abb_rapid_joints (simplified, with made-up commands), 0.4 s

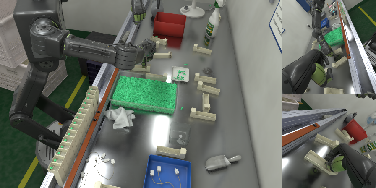R joints 82 23 -107 79 106 -35 -30, 511 3 25, -1 -1 -100, 25 97 -1, 0, tips 15 39 124, 24 53 125, 6 53 125, -10 40 66, -21 39 59. L joints 84 49 -76 87 115 -76 -54, 497 183 200, 1 0 -100, 0 100 0, 4, tips 17 -33 106, 18 -60 108, 7 -44 74, -10 -40 66, -21 -39 59. Torso joints 465. Base. Camera 204 -1083 870, 19 69 -69, 97 -23 4
T_ROB_R: MoveAbsJ [82.5,22.5,-107.2,78.8,105.8,-35.3,-30.0], v10, fine, tool0;
T_ROB_R: g_MoveTo 0.0;
T_ROB_R: Set_thumb [14.9,39.1,124.4];
T_ROB_R: Set_index [23.5,53.5,125.4];
T_ROB_R: Set_middle [6.2,53.0,125.3];
T_ROB_R: Set_ring [-10.2,40.4,65.5];
T_ROB_R: Set_little [-21.3,39.0,59.2];
T_ROB_L: MoveAbsJ [83.8,48.9,-76.3,86.7,114.8,-75.7,-54.4], v10, fine, tool0;
T_ROB_L: g_MoveTo 4.0;
T_ROB_L: Set_thumb [17.3,-33.2,106.2];
T_ROB_L: Set_index [18.3,-60.5,107.8];
T_ROB_L: Set_middle [6.6,-43.9,73.9];
T_ROB_L: Set_ring [-9.6,-40.0,65.6];
T_ROB_L: Set_little [-21.4,-39.3,59.2];
Set_torso [465.1];
Set_base [0.0,0.0,0.0];

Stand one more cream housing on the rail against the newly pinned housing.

T_ROB_R: MoveAbsJ [83.1,22.7,-107.1,79.4,105.7,-35.7,-29.4], v20, fine, tool0;
T_ROB_R: Set_thumb [16.9,52.1,119.4];
T_ROB_R: Set_index [22.8,48.4,123.4];
T_ROB_R: Set_middle [6.1,47.0,122.2];
T_ROB_R: Set_ring [-10.2,40.3,61.2];
T_ROB_R: Set_little [-20.3,39.3,55.0];
T_ROB_L: g_MoveTo 4.5;
T_ROB_L: Set_thumb [17.3,-33.1,106.2];
T_ROB_L: Set_index [17.6,-60.0,107.6];
T_ROB_L: Set_middle [6.6,-43.7,73.2];
T_ROB_L: Set_little [-21.0,-38.5,58.5];
Set_base [0.0,0.1,0.0];
